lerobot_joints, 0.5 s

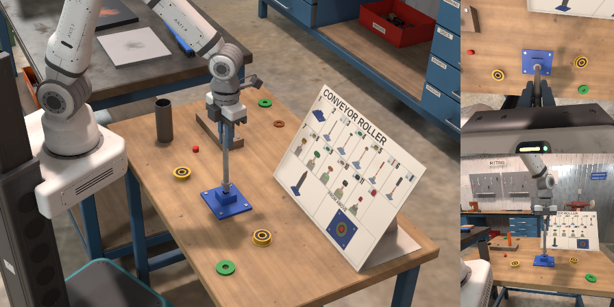R joints 64 16 119 0 46 -51, 254 -390 1005, 0 0 -100, -23 -97 0, 15. Torso joints 515. Camera -757 -1294 1943, 61 54 -59, 66 -75 0
{"j1.pos": 63.7, "j2.pos": 15.7, "j3.pos": 118.6, "j4.pos": 0.1, "j5.pos": 45.9, "j6.pos": -50.5, "grip.pos": 13, "t1.pos": 514.8}

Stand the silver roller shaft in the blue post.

{"j1.pos": 63.7, "j2.pos": 17.4, "j3.pos": 119.8, "j4.pos": 0.1, "j5.pos": 43.0, "j6.pos": -50.5, "grip.pos": 0, "t1.pos": 514.9}
